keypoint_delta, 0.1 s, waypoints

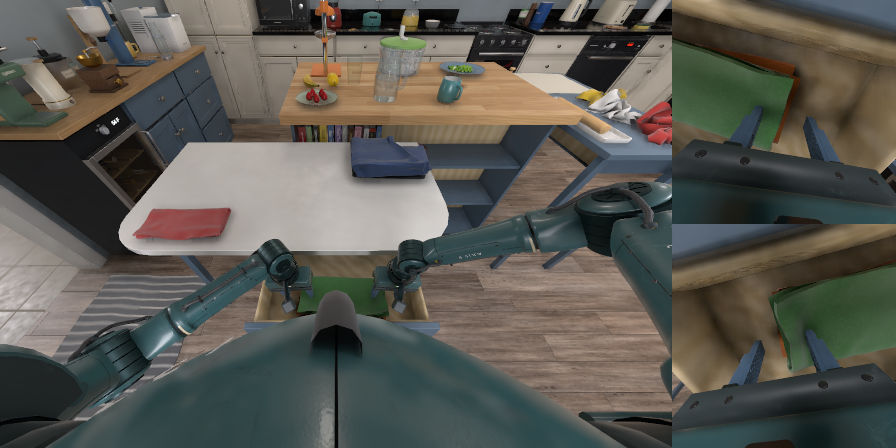R 143 621 276, -12 99 4, -99 -12 0, 58. L -107 622 277, 12 99 4, -99 12 0, 58. Base. Head 0 49. Camera 1340, 0 75 66, 100 0 0

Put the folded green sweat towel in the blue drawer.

R512500501504500500495498500 L488498500506501500497500500 B500500500 E502497
